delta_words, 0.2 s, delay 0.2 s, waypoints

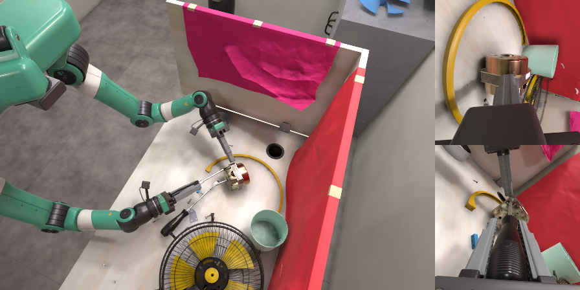R -79 890 354, 85 10 52, 41 -73 -55, 32. L 49 886 457, 44 50 -75, 31 -87 -39, 0. Base. Camera 1714, 0 86 50, 100 0 0

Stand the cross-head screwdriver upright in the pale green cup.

R left 1 up 1 close 9 L left 1 down 1 away 1 tipright 1 B500500500
